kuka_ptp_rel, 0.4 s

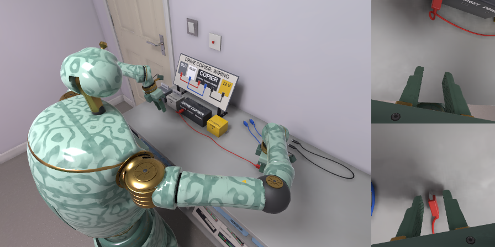R joints 100 55 -100 84 117 -92 130, 566 -366 24, 1 1 -100, -96 -28 -2, 30. L joints 103 54 -84 131 115 -96 108, 437 162 138, 19 -21 -96, 0 -98 21, 30. Torso joints 232. Base. Camera -1 -527 779, 48 55 -68, 72 -69 -5

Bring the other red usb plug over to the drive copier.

R: PTP_REL {A1 -0.79, A2 -0.34, A3 0.00, A4 -0.57, A5 -0.63, A6 0.88, A7 -0.50}
L: PTP_REL {A1 -0.02, A2 -0.02, A3 -0.01, A4 -0.05, A5 -0.01, A6 0.01, A7 -0.04}
